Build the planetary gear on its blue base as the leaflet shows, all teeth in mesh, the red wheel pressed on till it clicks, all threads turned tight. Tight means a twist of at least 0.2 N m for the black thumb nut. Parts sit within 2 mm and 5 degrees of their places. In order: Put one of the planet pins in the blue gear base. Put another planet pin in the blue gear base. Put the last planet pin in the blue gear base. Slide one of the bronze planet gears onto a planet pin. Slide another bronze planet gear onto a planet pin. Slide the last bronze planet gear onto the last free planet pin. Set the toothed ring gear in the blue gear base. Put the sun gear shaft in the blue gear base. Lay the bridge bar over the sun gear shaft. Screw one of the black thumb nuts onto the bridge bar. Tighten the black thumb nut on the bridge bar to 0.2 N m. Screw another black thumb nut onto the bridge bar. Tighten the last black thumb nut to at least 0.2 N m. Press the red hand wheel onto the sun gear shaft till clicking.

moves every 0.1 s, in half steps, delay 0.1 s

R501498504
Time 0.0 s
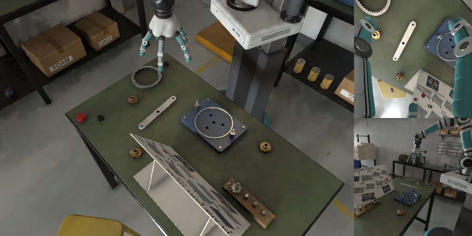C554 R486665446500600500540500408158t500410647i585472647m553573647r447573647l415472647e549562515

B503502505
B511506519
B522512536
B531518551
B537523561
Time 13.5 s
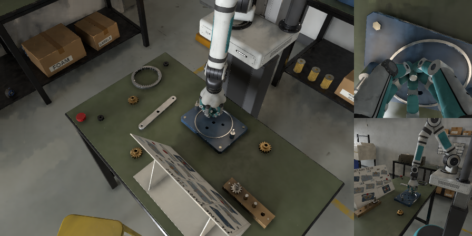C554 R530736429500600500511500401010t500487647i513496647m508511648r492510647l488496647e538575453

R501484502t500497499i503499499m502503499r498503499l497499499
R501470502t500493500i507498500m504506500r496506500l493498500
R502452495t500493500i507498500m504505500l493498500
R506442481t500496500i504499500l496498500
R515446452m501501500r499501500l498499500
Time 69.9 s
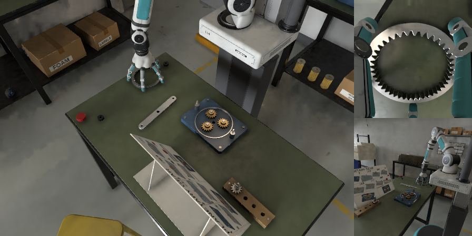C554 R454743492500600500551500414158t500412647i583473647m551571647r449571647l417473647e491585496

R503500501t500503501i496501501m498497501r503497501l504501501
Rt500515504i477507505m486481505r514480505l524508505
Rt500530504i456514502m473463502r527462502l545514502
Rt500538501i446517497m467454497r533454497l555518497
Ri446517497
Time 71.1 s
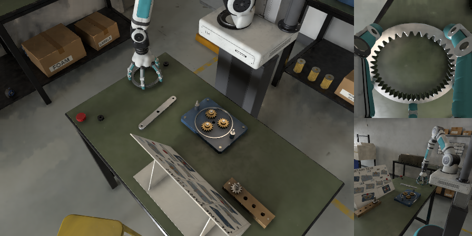C554 R454739492500600500550500414144t500420648i576476648m547564648r453565648l423475648e493584496

R536414469
R554422454500502500500
R566442441
R570456433
R575472430499502498500
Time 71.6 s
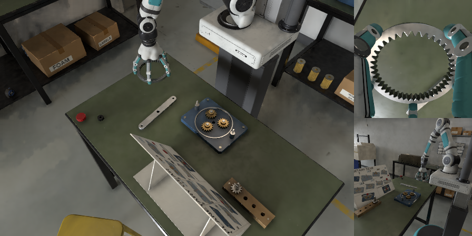C554 R467721480500600501549501413144t500420648i576476648m547564648r453565648l423475648e512569493

R580482430
R580490430497502499500
R579494428
R579496428498502501500
R579496428
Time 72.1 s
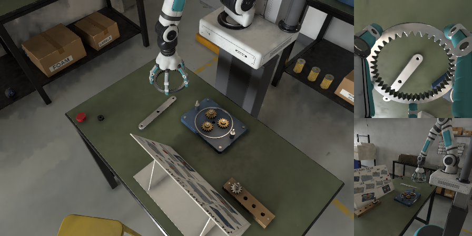C554 R487718460500600501547501412144t500420648i576476648m547564648r453565648l423475648e526565486

R579496428499502498500
R579496428
R579498428497502499500
R579498428497502499500
R579502428497502499500i446516497m466456497r533454497l554516497
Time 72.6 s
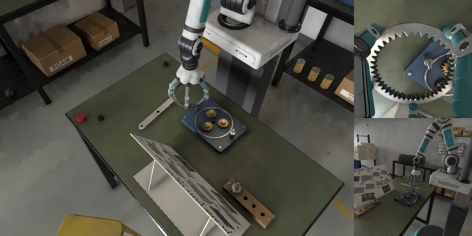C554 R509718441499600501546501411144t500420648i576476648m547564648r453565648l423475648e535564478

R579506428
R577514429497502497500
R572524433
R554540449499502498500
R537550466
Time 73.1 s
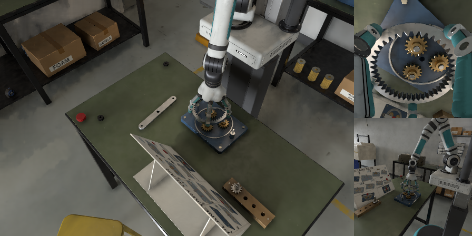C554 R529723422500600500544501410144t500419648i576476648m547564649r453564648l423475648e542567465

R518546485
R505534496497502499500
R499516503
hold
hold
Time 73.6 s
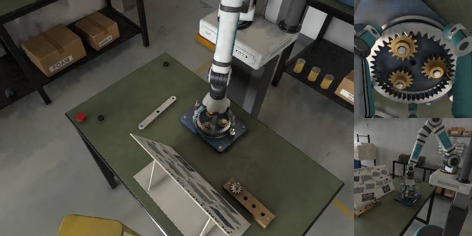C554 R532733419500600500543500410144t500419648i576476648m547564649r453564648l423475648e541575453

R501494502
hold
R501498504500498500500
R502500506
R502504506500498500500
R501506504i446515497m467456497r534455497
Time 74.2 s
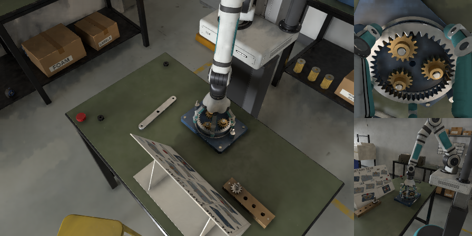C554 R532734419500600500544500410144t500419648i576476648m547564649r453564648l423475648e541575452

R501506502
R501506502
R499506503
R499506503
R501504504
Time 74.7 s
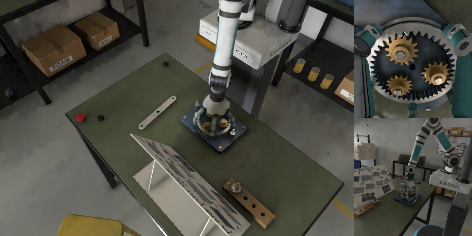C554 R532737419500600500544500410144t500419648i576475648m547564649r453564648l423475648e540577450

R501500504
hold
hold
R501502502t500518503i472507503m483478503r517477503l528508503
R501500502t500499500i500500501m500500501r500500501l500500501
Ri501500500m500501500r500501500l499500500
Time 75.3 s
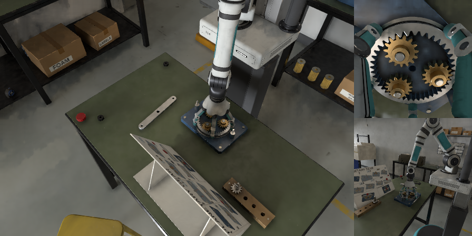C554 R532738419500600500544500410145t500419648i577475648m547565649r453565648l423475648e540578449

hold
R499498504t500500501i500500501m500500501r500500501
R499494504i500500501m500500501r500500501l500500501
R501484502t500497500i502499501m502502501r499502501l498499501
R501474502r499502500l498499501
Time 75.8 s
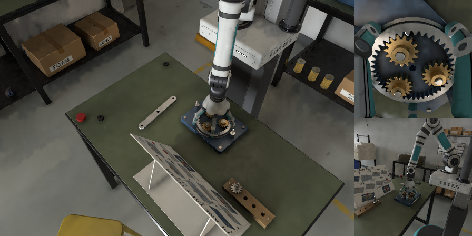C554 R532737419500600500544500410151t500416648i579474649m549567649r451567649l420474648e540577449

R500464500t500497499i501499500m501502500
R501460496t500500499i503499498m502503498r498503498l498499499
R504456486t500505499i499500498m500500498r500500498l502501498
R506454475t500508499i496501498m497496498r503496498l505502498
R508458463t500510499i492503499m495493499r505493499l508503499
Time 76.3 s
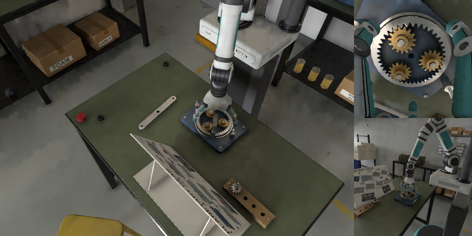C554 R533727416500600500544500410153t500417647i581474648m550569648r450569647l420474648e543572456

R510466456t500509499i491503499m495493499r506492499l509503499
R510474450498502501500t500507500i491503500m495492500r506492500l510503500
R510478448t500505500i490503500m494492500r506492500l510503500
R511484445500500500500t500504500i490503500m494491500r506491500l510503500
R511488445t500505500i489504500m494492500r507491500l511503500
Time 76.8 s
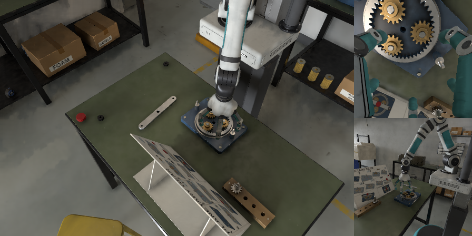C554 R536719403500600500543500410124t500429647i566478647m541557647r459556647l434479647e546570458

R510490444t500506500i489504500m494492500r507491500l511503500
R511492445t500507500i489504500m493491500r507491500l511504500
R513492445t500508500i489503500m493491500r507491500l511504500
R513494445t500508500i489503500m493491500r507490500l511504500
R512496443t500508500i489504500m494491500r507490500l511504500
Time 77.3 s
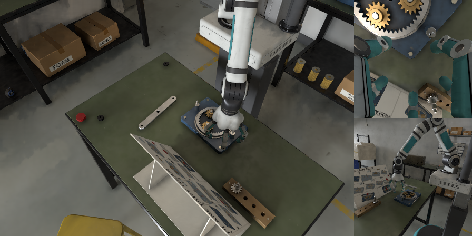C554 R539717387500600500543500410095t500440647i550484647m532544647r469543647l450484647e547575451

R510498444500502500500t500509500i489504500m493491500r507490500l511504500
R510498444t500510500i489504500m493491500r507490500l511504500
R511498445t500511500i489504500m493490500r507491500l511503500
R513498445t500511500i489504500m493490500r507491500l511503500
R513500445t500511500i489504500m493490500r507491500l512503500
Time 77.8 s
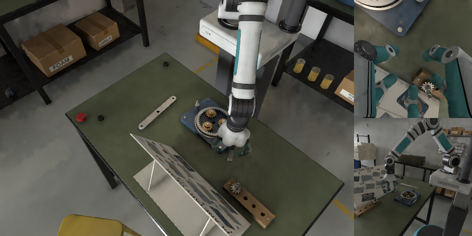C554 R542717371500600501543501410062t500455647i534489647m522530647r480528647l467489647e549581443

R511500445t500511500i488503500m493490499r507490500l512504500
R511500445t500511500i494502500m496494499r503495500l506502500
R512500443t500511500i494502499m496495499r503495499l505502499
R513500445498502501500t500511500m497496500r502497500
R511502452t500503498i493502497m497495498r504495497l507502497
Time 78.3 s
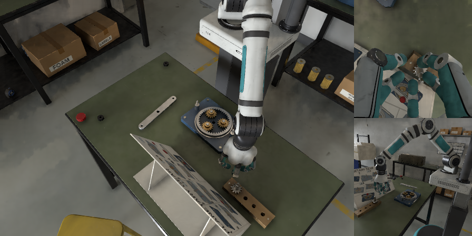C554 R545718355500600501542501409033t500472647i522493647m514519646r487518647l479493647e550590435

R509502459t500512494i481506490m488484490r512484490l519506490
R505504466t500502500i501500500m500500501r500501500l499500500
R504504475t500504499i496501498m497496498r503496498l504502498
R505506483t500512494i485505490m490486489r509487490l515505490
R503504490t500498502i506498503m503505502r496505503l494498503
